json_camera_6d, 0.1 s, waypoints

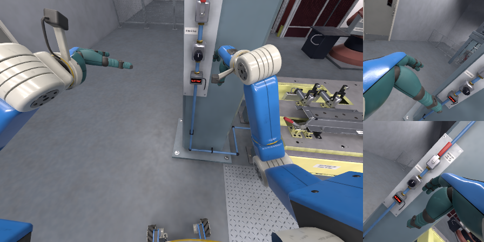R 137 -189 539, -6 20 98, -9 -98 19, 83, tips 15 -3 125, 21 96 125, 4 96 125. L -181 -165 396, 63 -25 74, 76 43 -50, 96, tips 15 12 123, 21 -106 124, 4 -106 125. Base. Head -6 48. Camera 1457, 0 -67 -74
{"right": {"position": [0.137, -0.189, 0.539], "rotation": [-0.994, 0.080, -0.072, -0.093, -0.977, 0.192], "gripper": 0.083, "thumb": [0.015, -0.003, 0.125], "index": [0.021, 0.096, 0.125], "middle": [0.004, 0.096, 0.125]}, "left": {"position": [-0.181, -0.165, 0.396], "rotation": [0.193, -0.870, -0.453, 0.756, 0.426, -0.497], "gripper": 0.096, "thumb": [0.015, 0.012, 0.123], "index": [0.021, -0.106, 0.124], "middle": [0.004, -0.106, 0.125]}, "base": [0.000, 0.000, 0.000], "head": [-0.104, 0.838]}

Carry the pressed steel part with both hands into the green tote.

{"right": {"position": [0.135, -0.190, 0.537], "rotation": [-0.994, 0.080, -0.072, -0.093, -0.977, 0.191], "gripper": 0.083, "thumb": [0.015, -0.003, 0.125], "index": [0.021, 0.095, 0.125], "middle": [0.004, 0.096, 0.125]}, "left": {"position": [-0.185, -0.165, 0.396], "rotation": [0.193, -0.870, -0.454, 0.756, 0.427, -0.496], "gripper": 0.096, "thumb": [0.015, 0.012, 0.123], "index": [0.021, -0.106, 0.124], "middle": [0.004, -0.106, 0.125]}, "base": [0.040, -0.180, -0.039], "head": [-0.119, 0.833]}
